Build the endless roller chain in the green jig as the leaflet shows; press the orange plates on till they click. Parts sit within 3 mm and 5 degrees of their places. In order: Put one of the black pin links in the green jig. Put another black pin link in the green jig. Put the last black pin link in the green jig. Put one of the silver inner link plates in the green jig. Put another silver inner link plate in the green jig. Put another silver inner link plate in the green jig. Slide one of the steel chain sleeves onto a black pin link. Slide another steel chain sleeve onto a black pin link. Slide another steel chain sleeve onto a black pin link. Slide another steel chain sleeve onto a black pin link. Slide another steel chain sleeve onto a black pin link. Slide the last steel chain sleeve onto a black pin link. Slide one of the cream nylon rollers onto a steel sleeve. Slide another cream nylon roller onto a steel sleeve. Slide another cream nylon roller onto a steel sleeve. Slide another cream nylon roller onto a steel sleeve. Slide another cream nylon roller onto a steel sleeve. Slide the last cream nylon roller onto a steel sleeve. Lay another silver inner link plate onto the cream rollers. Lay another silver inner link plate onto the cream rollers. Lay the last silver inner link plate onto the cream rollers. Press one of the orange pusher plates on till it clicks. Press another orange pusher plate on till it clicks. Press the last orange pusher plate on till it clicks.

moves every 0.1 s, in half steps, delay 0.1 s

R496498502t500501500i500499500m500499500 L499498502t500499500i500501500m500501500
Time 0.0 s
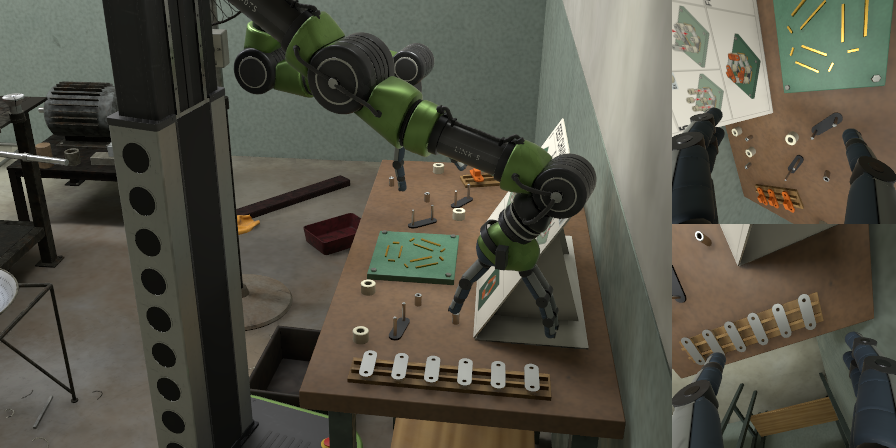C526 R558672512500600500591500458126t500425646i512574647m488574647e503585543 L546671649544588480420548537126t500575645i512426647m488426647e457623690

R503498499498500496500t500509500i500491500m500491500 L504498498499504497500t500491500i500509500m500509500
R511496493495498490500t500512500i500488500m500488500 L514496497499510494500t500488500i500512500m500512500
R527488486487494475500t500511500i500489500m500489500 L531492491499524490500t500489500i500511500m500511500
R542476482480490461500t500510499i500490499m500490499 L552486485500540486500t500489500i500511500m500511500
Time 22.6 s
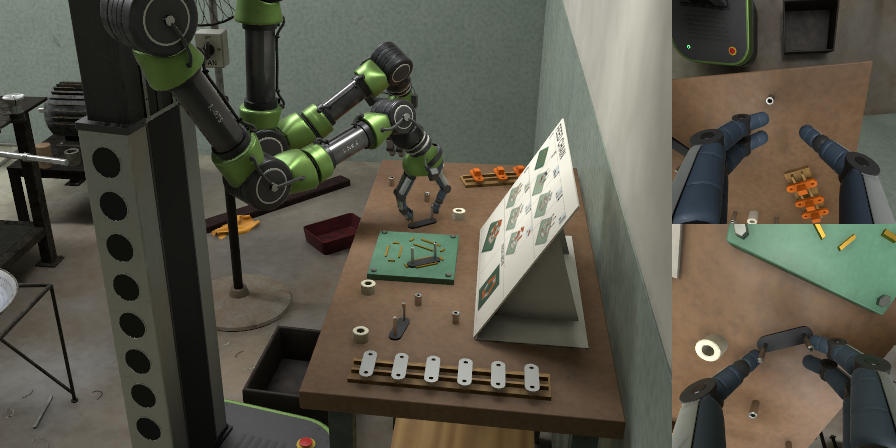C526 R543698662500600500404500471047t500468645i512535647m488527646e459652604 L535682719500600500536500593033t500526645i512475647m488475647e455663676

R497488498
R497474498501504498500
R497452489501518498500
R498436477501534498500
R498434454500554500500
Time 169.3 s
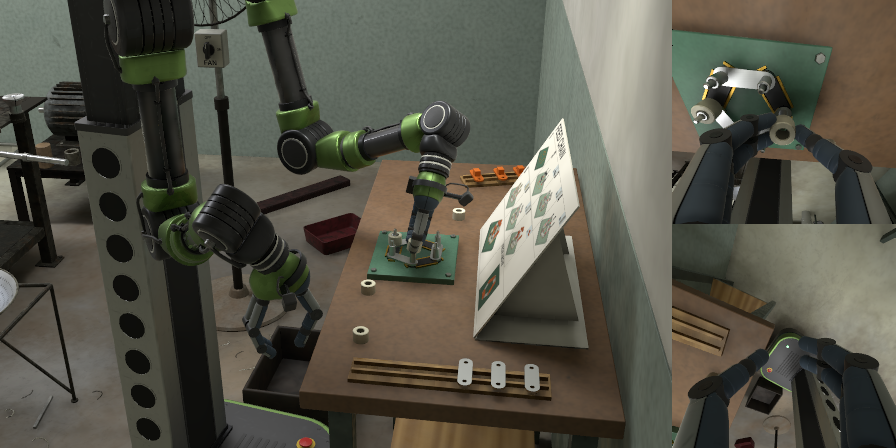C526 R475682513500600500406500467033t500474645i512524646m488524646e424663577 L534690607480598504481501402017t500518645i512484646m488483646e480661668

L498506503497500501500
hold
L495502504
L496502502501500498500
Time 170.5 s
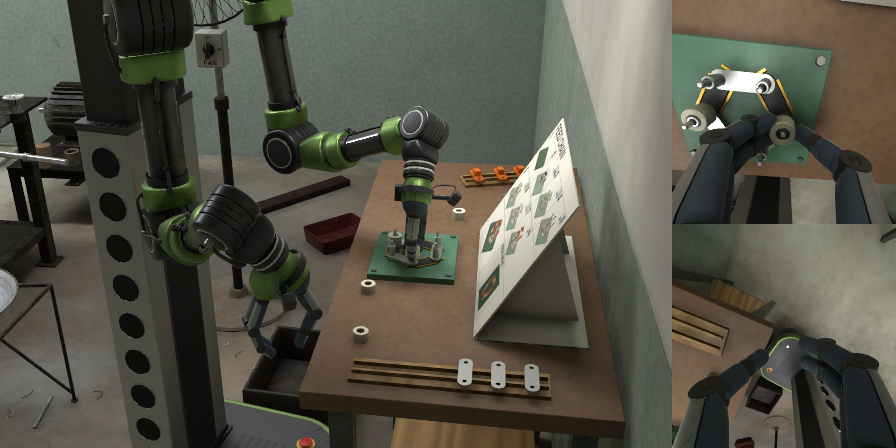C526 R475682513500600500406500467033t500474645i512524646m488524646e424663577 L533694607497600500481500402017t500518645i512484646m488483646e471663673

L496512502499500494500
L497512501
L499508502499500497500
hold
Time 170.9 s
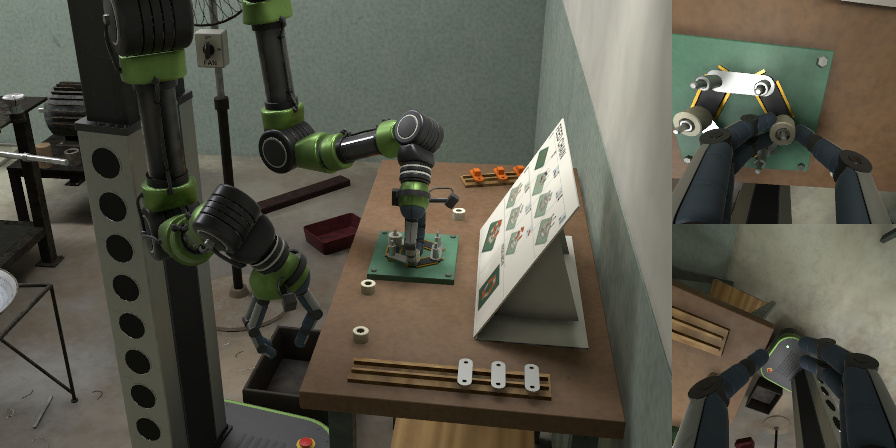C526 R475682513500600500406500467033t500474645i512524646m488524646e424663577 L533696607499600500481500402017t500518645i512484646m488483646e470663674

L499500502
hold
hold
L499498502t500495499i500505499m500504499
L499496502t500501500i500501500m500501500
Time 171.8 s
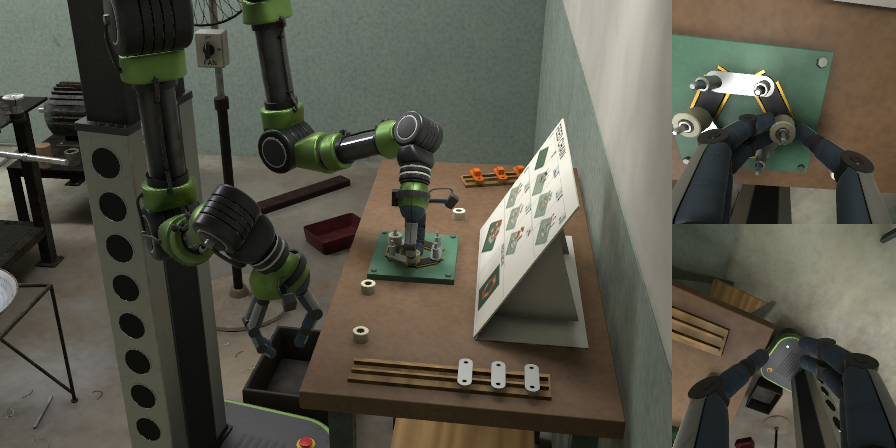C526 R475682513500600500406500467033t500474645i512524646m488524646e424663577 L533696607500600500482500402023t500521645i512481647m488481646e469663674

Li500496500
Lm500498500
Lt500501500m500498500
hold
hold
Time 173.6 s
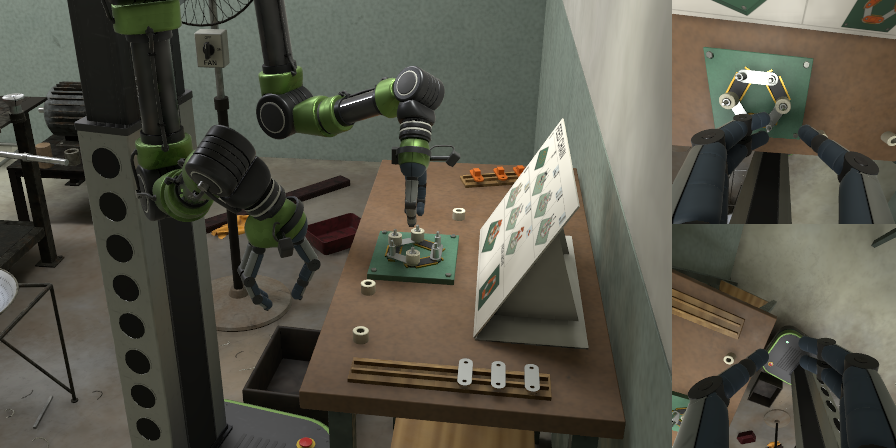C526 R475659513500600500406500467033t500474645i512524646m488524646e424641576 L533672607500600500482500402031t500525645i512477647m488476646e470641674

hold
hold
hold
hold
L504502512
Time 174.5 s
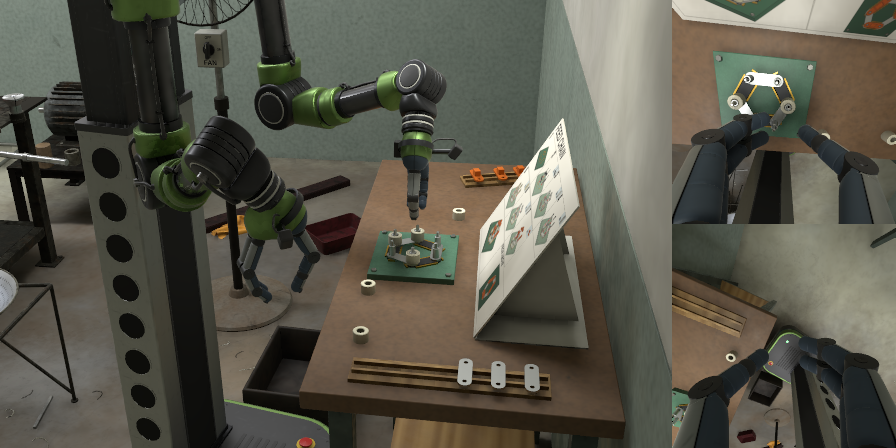C526 R475657513500600500406500467033t500474645i512524646m488524646e424639577 L536672612500600500481500402031t500525645i512477647m488476646e469638676

L557534612
L561536617
L562538619
L563536618
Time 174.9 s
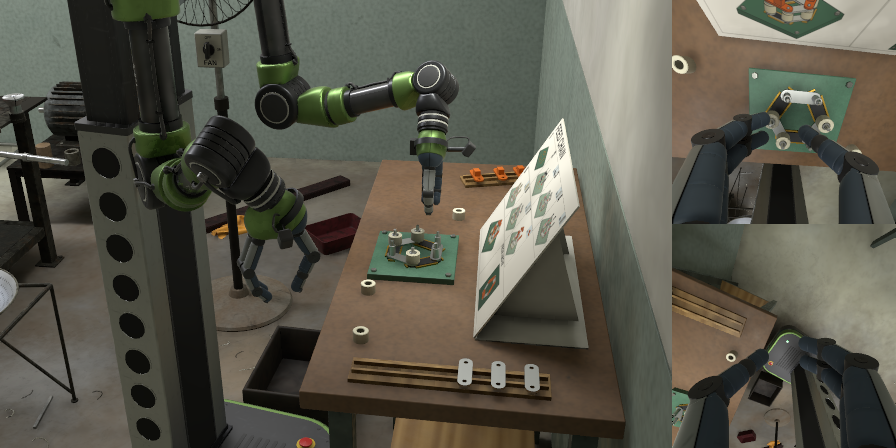C526 R475657513500600500406500467033t500474645i512524646m488524646e424639577 L546679631500600499482499402031t500525645i512477647m488476646e470638677

L562538619
L563536615
L557534612
L550530597
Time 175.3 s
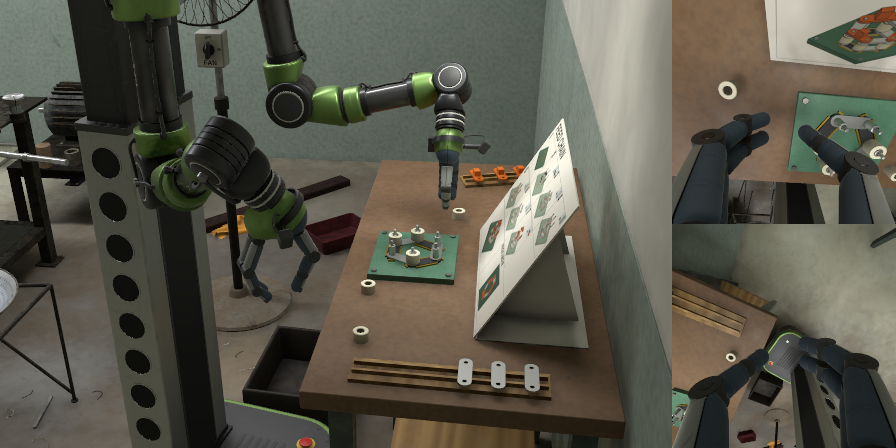C526 R475657513500600500406500467033t500474645i512524646m488524646e424639577 L557685651500600499482499402031t500525645i512477647m488476646e476638678

L542524580
L530516557
L519510538
L509504520
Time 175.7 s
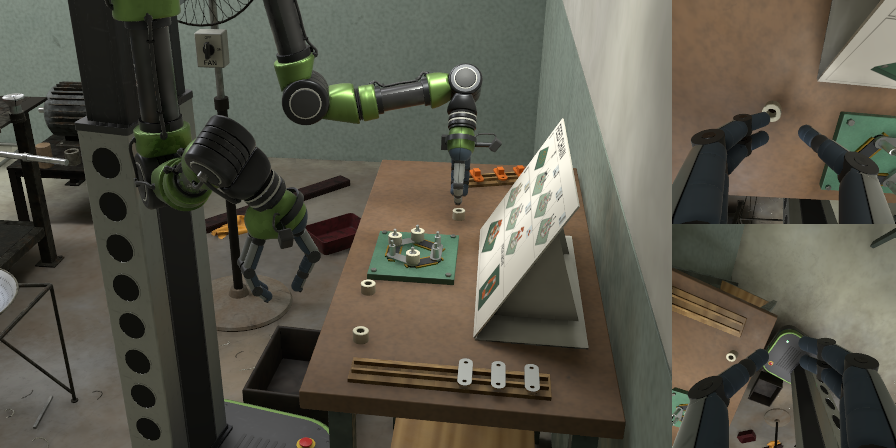C526 R475657513500600500406500467033t500474645i512524646m488524646e424639577 L564689664500600499481499402031t500525645i512477647m488476646e482637680

hold
hold
L497498501501500498500
hold
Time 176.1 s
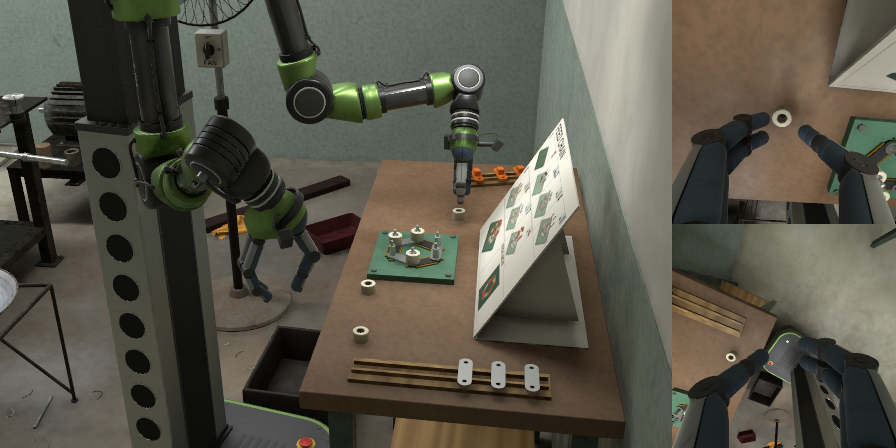C526 R475657513500600500406500467033t500474645i512524646m488524646e424639577 L565690666500600500481500402031t500525645i512477647m488476646e482637680

hold
L499506502
L497516501
L496532502500502500500
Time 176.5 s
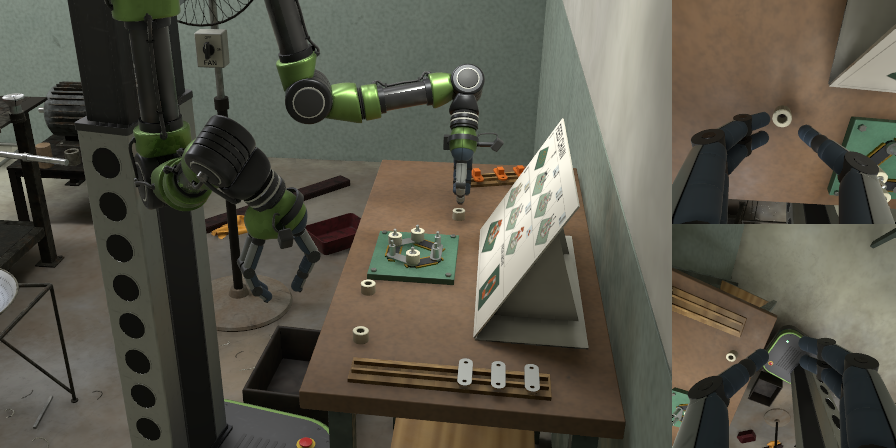C526 R475657513500600500406500467033t500474645i512524646m488524646e424639577 L565691666500600500481500402031t500525645i512477647m488476646e482637680

L493544503
L493548503
L496542502
L497530501
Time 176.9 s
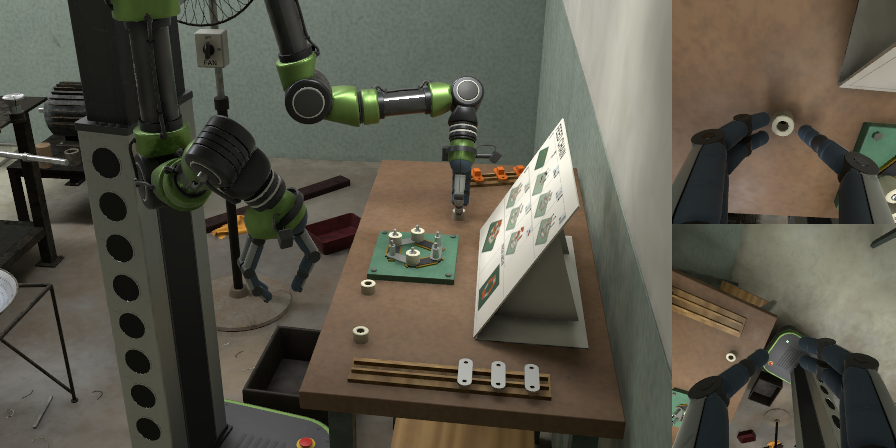C526 R475657513500600500406500467033t500474645i512524646m488524646e424639577 L564699666500600500481500402031t500525645i512477647m488476646e481637680

L499520502t500496500i500505500m500504500
L497510501t500495500
Lt500495500i500505500m500504500
L500500500500498500500t500495500i500505500m500504500
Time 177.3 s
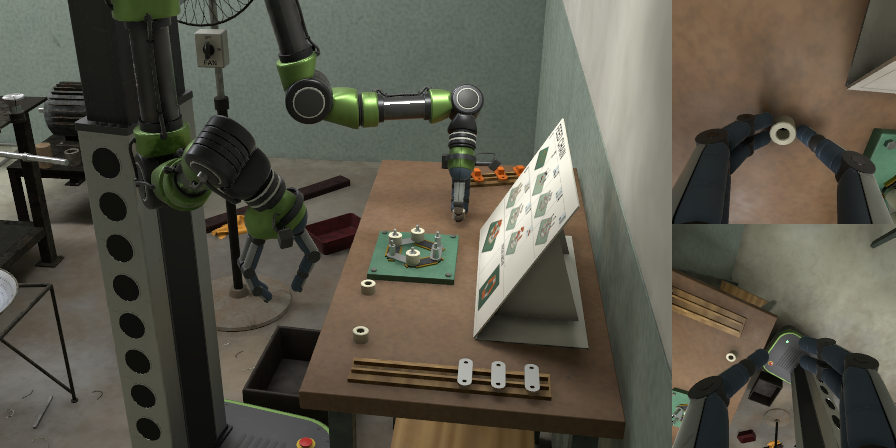C526 R475657513500600500406500467033t500474645i512524646m488524646e424639577 L564701666500600500481500402023t500520645i512481647m488480646e482637680

Lt500495500i500505500m500504500
Lt500501500i500501500m500504500
Lt500497499i500503499m500502500
Lt500493497i500506497m500504498
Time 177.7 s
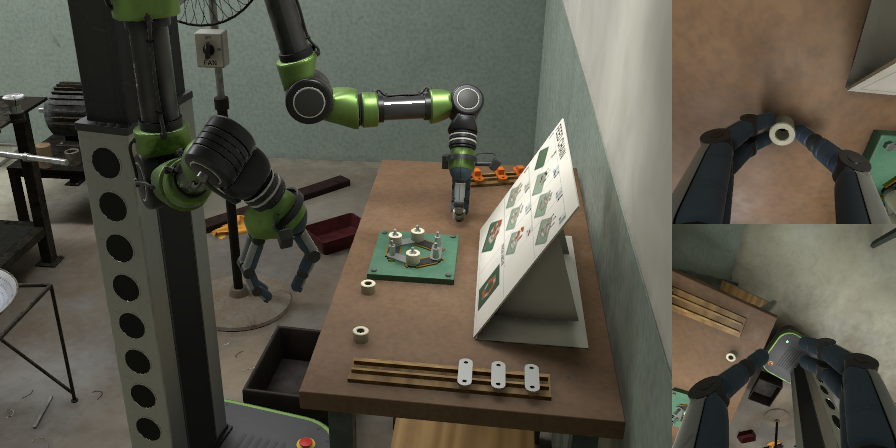C526 R475657513500600500406500467033t500474645i512524646m488524646e424639577 L564701666500600500481500402020t500520646i512483647m488482647e482637680

Lt500488496i500508497m500506498
L497498501i500508497m500507497
L497496501
L497486501
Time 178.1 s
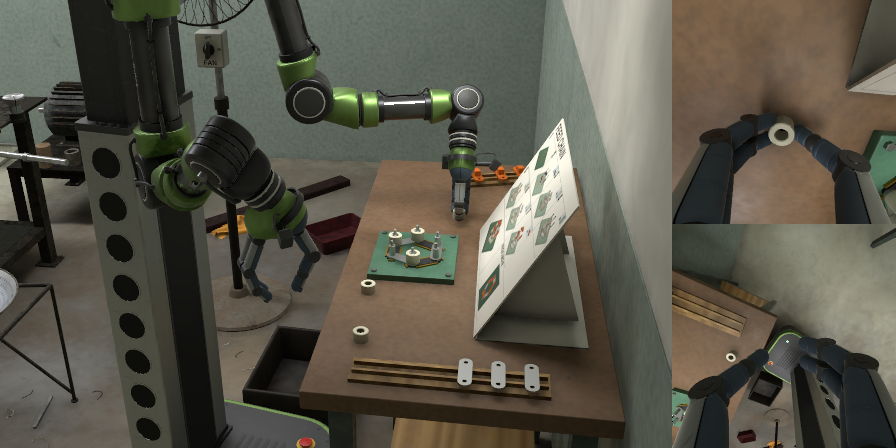C526 R475657513500600500406500467033t500474645i512524646m488524646e424639577 L564701666500600500481500402017t500517645i512483646m488482646e482637680

L497472498i500508497
L493452489503506499500
L488438474506514499500
L477438446508524498500
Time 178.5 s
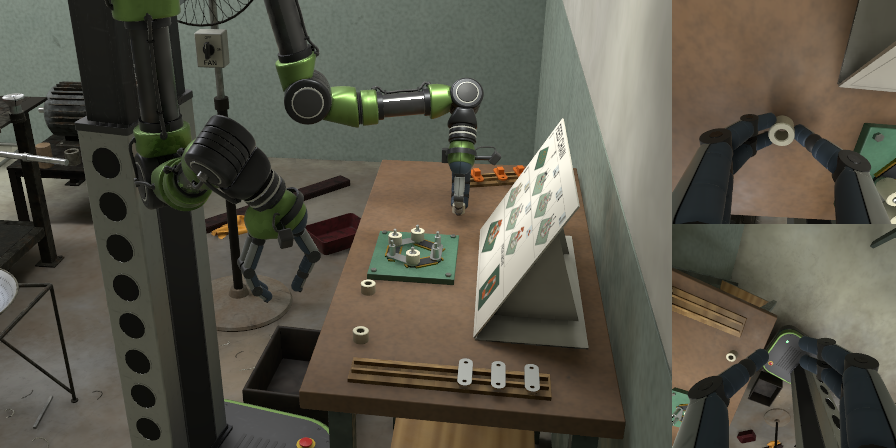C526 R475657513500600500406500467033t500474645i512524646m488524646e424639577 L564695664500600501478501402017t500517645i512483646m488482646e481637680

L466448419513532499500
L455464394514538500500
L450474381516542501500
L448480375516544501500
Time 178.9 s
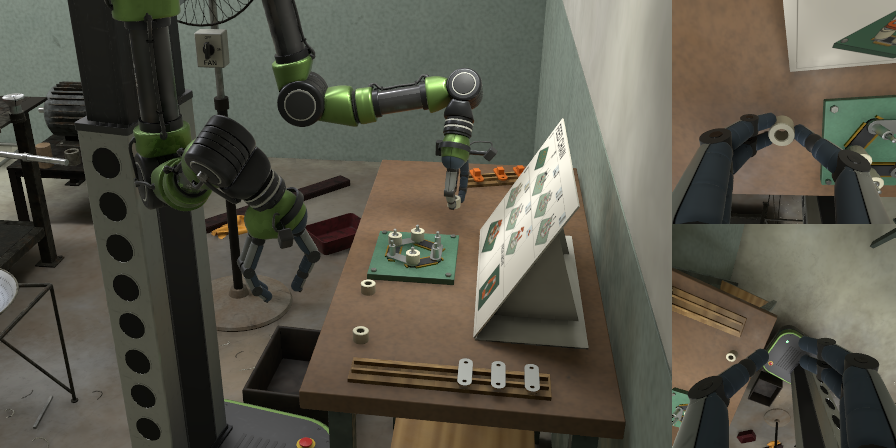C526 R475657513500600500406500467033t500474645i512524646m488524646e424639577 L557688648502600509459510409017t500517645i512483646m488482646e479637676

L448484375517544503500
L454486386514538504500
L460492402511532505500
L469504429508524503500
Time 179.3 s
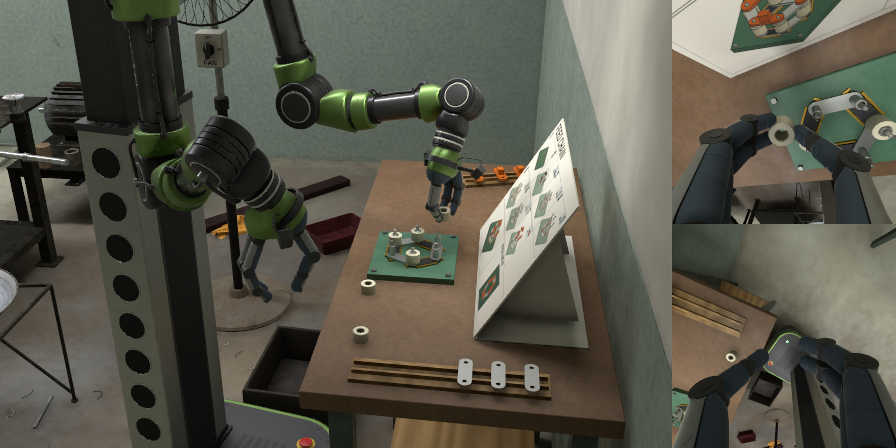C526 R475657513500600500406500467033t500474645i512524646m488524646e424639577 L550685630504598518440516421017t500517645i512483646m488482646e480637672

L479516454504516500500
L488524478502508501500
L494524491
L498516499
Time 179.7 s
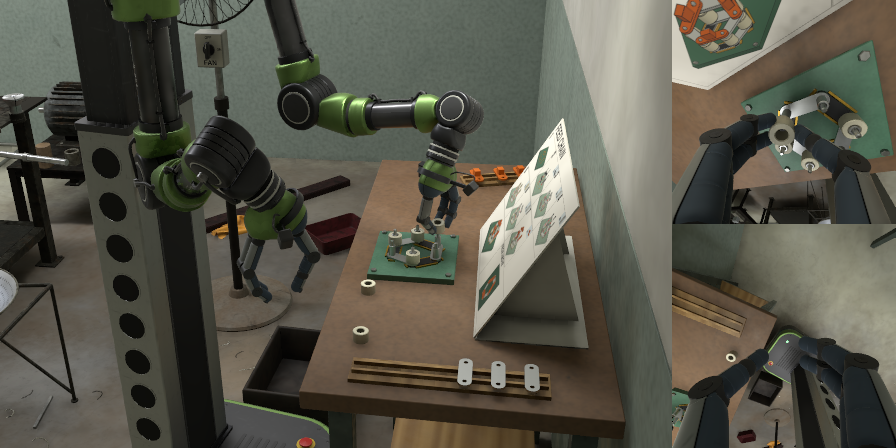C526 R475657513500600500406500467033t500474645i512524646m488524646e424639577 L547689622505598521433518428017t500517645i512483646m488482646e482636668

hold
hold
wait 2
L499502502500502500500
L499506502
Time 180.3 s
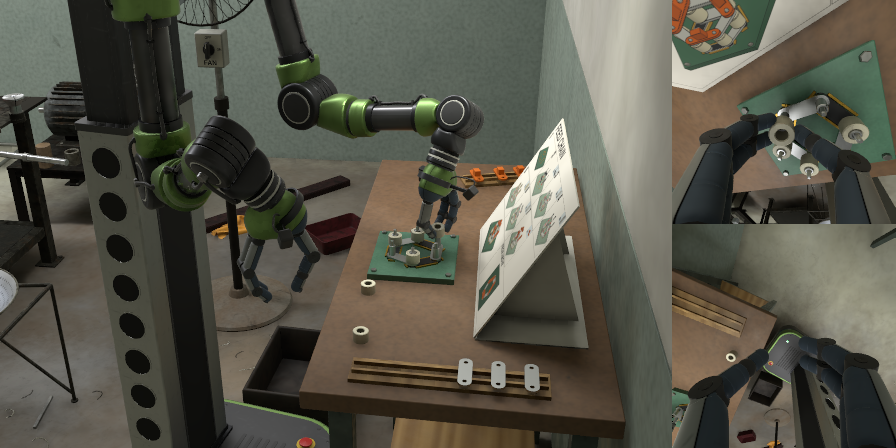C526 R475657513500600500406500467033t500474645i512524646m488524646e424639577 L547690622505598520433518428017t500517645i512483646m488482646e482636668

L499508502
L500506504
hold
L500502504
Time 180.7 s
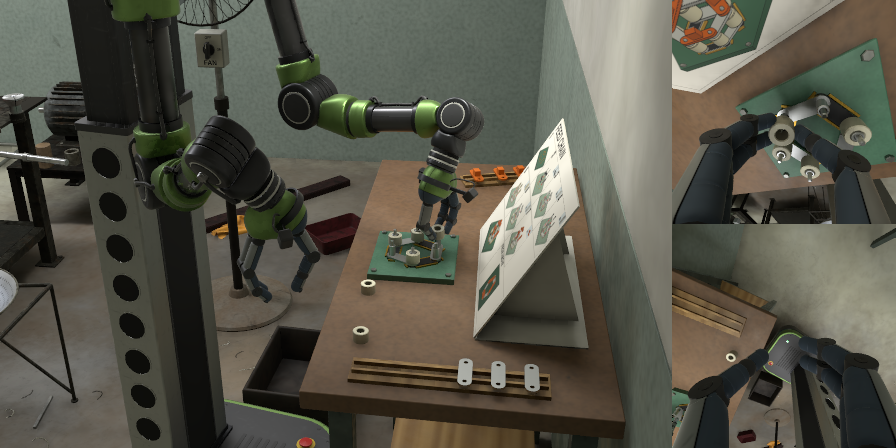C526 R475657513500600500406500467033t500474645i512524646m488524646e424639577 L547691622505598520432518429017t500517645i512483646m488482646e482636668

L500504504492500502500
L499506506486500503500
L500506507478500505500
L500508507478500505500
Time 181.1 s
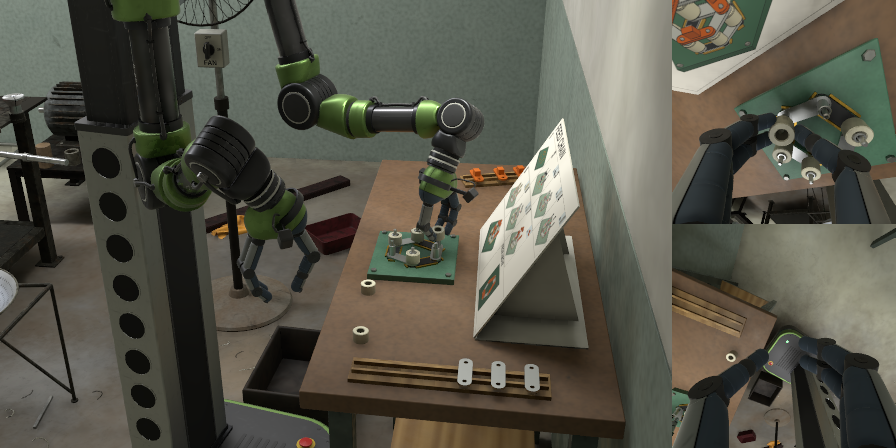C526 R475657513500600500406500467033t500474645i512524646m488524646e424639577 L547692623503599516432514428017t500517645i512483646m488482646e481636669

L499510506479500503500
L500510504483500504500
L500510504487500501500
L501510503492500502500
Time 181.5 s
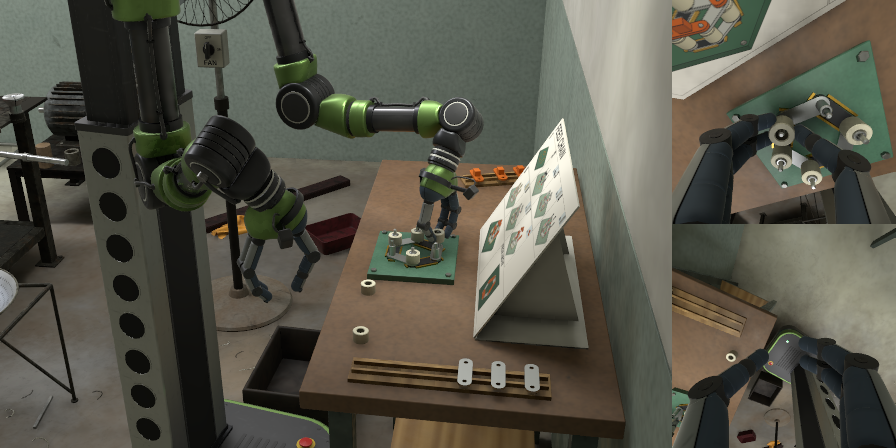C526 R475657513500600500406500467033t500474645i512524646m488524646e424639577 L547694623501600504432503427017t500517645i512483646m488482646e480637671

L499512502494500501500
L499512502
L499508502497500501500
hold
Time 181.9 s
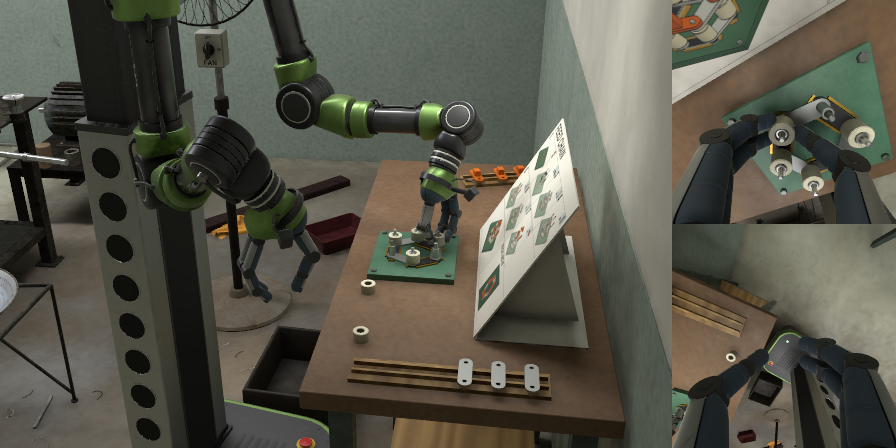C526 R475657513500600500406500467033t500474645i512524646m488524646e424639577 L547696623500600501432500427017t500517645i512483646m488482646e480637671

hold
hold
R503502511500496500500 Lt500495498i500504499m500504499
R508508524500490500500 L497498501t500501500i500501500m500501500
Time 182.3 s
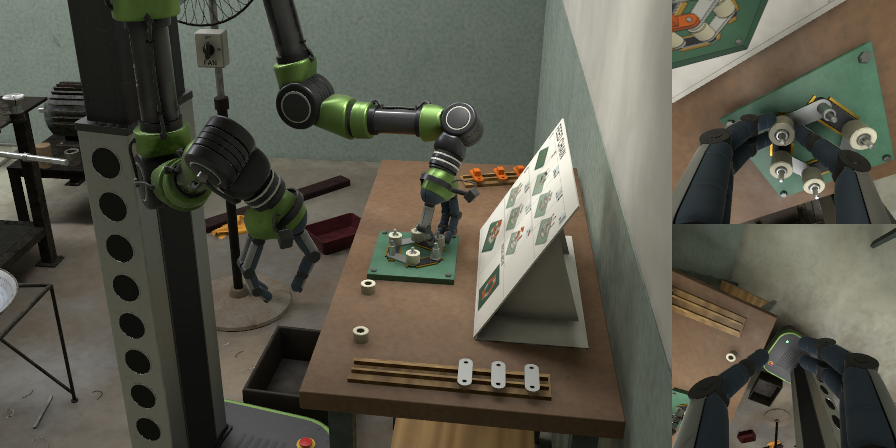C526 R475657513500600500406500467033t500474645i512524646m488524646e423639577 L547696623500600500432500427018t500517645i512483646m488482646e480637672

R520520550500478500500 Lt500502500i500499500m500498500
R530530573500466500500 Lt500502500i500497500m500497500
R541538597500454500500 Lt500503500i500496500m500496500
R548542608500444500500 L498496503t500505500i500494500m500495500
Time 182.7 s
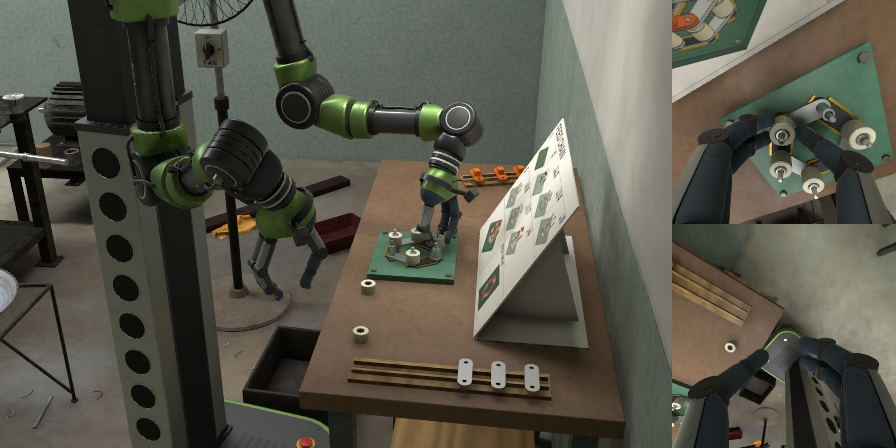C526 R480662523500600499413500451033t500474645i512524646m488524646e420638582 L547696623500600500432500427023t500521645i512480647m488479646e480637672

R551546615501438498500 L498486503
R551548617501434498500 L499472502i500497500m500498500
R551548617501432498500 L502454504500496500500
R551548617503430499500 L505442510500488500500
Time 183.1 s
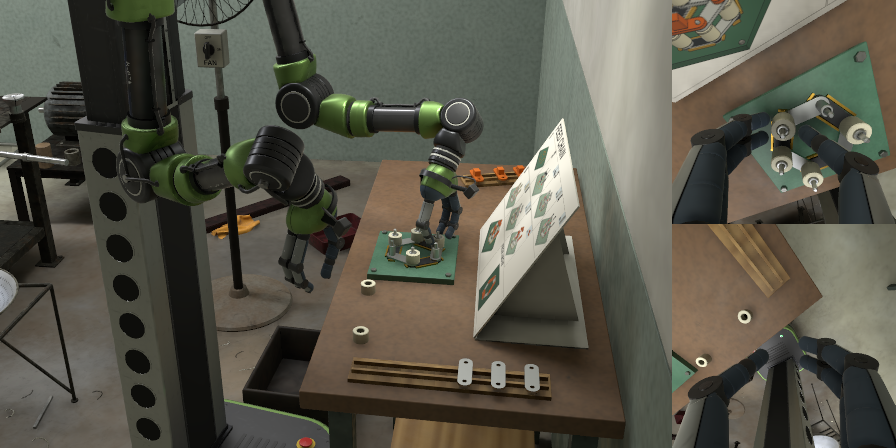C526 R489670543500600499437499422033t500474645i512524646m488524646e415638584 L547692624500600500432500427031t500525645i512476647m488476646e480637672

R551548617503428499500 L518444532500468500500
R551548617503428499500 L530458557500448500500t500497500i500503500m500504500
R551548617501430498500 L542476576500428500500t500497499i500503499m500502499
R553548618501432498500 L548486582500420500500t500497500i500503500m500502500
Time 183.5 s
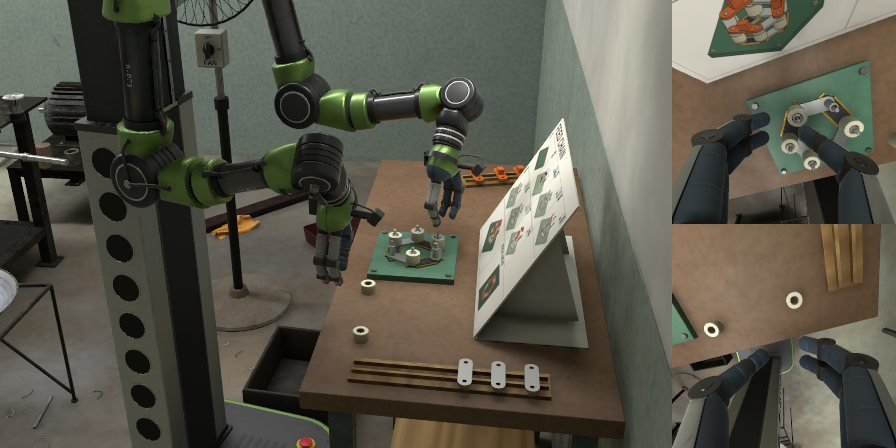C526 R498679563499600499475499403033t500474645i512524646m488524646e416638579 L552684631500600500453500412028t500523645i512478647m488478646e478637674

R553546616503436499500 L548492582500416500500t500498500i500502500m500501500
R549544611503440499500 L545496578501416498500t500494499i500505499m500504500
R542538595503452499500 L545496575501414498500t500499500i500501500m500500501
R535532579501462498500 L543496574501414498500t500501500m500500501
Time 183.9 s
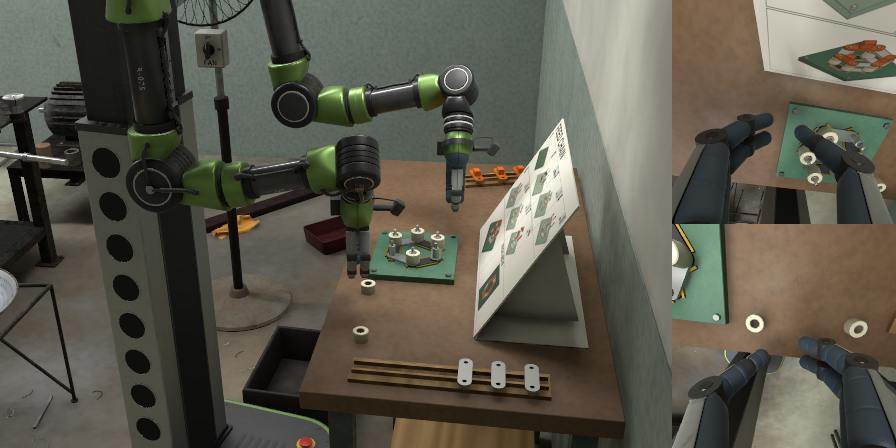C526 R506686580499600499507499400033t500474645i512524646m488524646e421639576 L559684643500600500495500400021t500519645i512481646m488480646e476638677

R524522555501474498500 L543496574501416498500t500503501
R515514536501484498500 L542496576503416499500
R507506519503492499500 L544496577503416499500i500499500
L544496577501416498500
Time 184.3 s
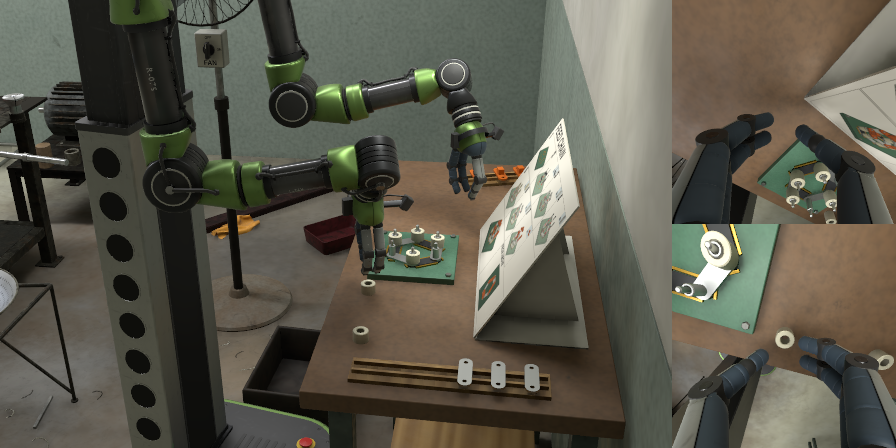C526 R510690590500600500523500403033t500474645i512524646m488524646e428639576 L568683658499600500550500414025t500522645i512480646m488479647e474638679

L545496575501418498500
R498498499 L545496575501420498500
L541496570501430498500
L535496560501442498500
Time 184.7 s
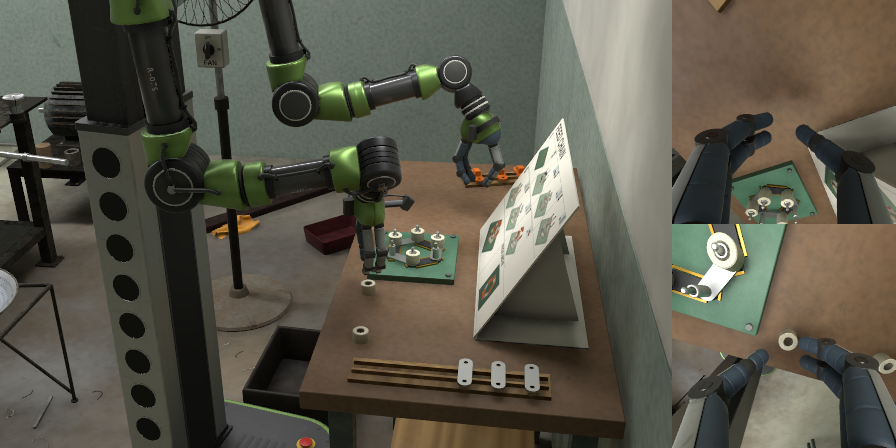C526 R511690590500600500523500403033t500474645i512524646m488524646e428639576 L575683670500600500582500442025t500522645i512480646m488479647e475638679

L525498546500460500500
L517498530500474500500
L508498517
L501498506503494499500
